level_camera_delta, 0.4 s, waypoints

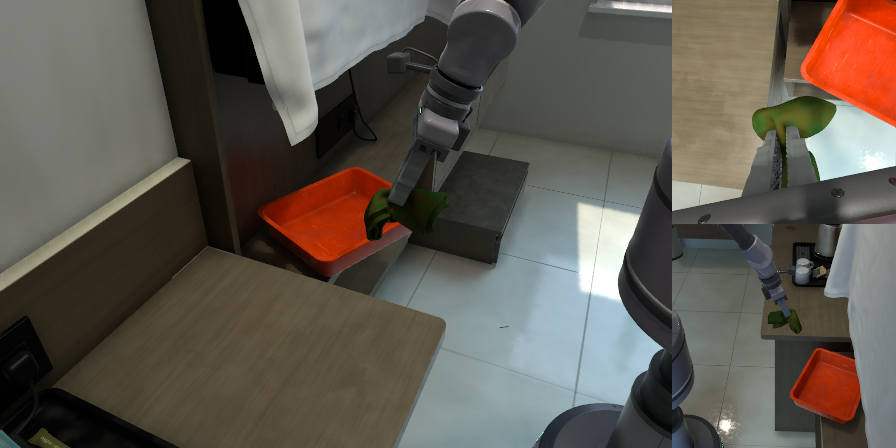R 84 418 678, -35 93 5, 14 0 99, 8. Camera 658, -1 57 82, 100 2 0

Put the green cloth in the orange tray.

R511496507500502497499
